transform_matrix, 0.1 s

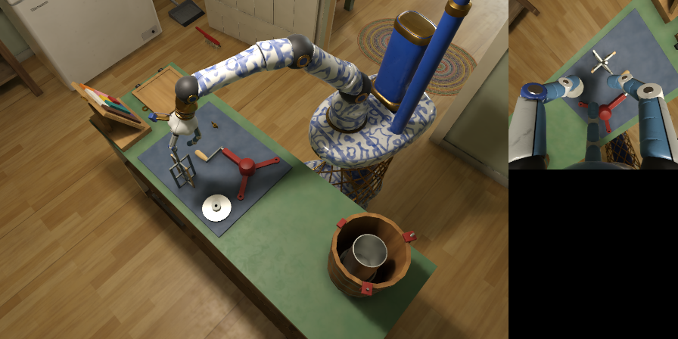R 679 -144 334, 28 -13 -95, -82 -55 -17, 45, tips 0 -31 147, 26 15 147, -26 15 146. Base. Camera 794 578 1333, -23 -43 -87, -84 54 -4
matrix: 0.500 -0.820 0.278 0.679 -0.827 -0.547 -0.128 -0.144 0.257 -0.166 -0.952 0.334; gripper: 0.045; thumb: 0.000 -0.031 0.147; index: 0.026 0.015 0.147; middle: -0.026 0.015 0.146
base: 0.000 0.000 0.000

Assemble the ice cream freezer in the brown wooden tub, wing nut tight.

matrix: 0.443 -0.857 0.263 0.697 -0.853 -0.493 -0.170 -0.176 0.275 -0.149 -0.950 0.304; index: 0.026 0.015 0.146; middle: -0.027 0.015 0.146
